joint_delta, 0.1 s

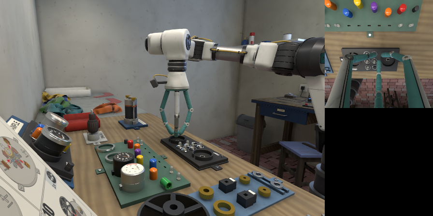R joints 109 53 -101 103 -82 88 -21, 511 -201 914, -1 0 -100, -34 -94 0, 18, tips 0 -16 199, 13 8 199, -14 8 199. Torso joints 278. Camera 746 386 1126, -30 -93 -20, -95 30 1

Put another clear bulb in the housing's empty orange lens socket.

R486478505382494505406499t500500500i499500500m500500500
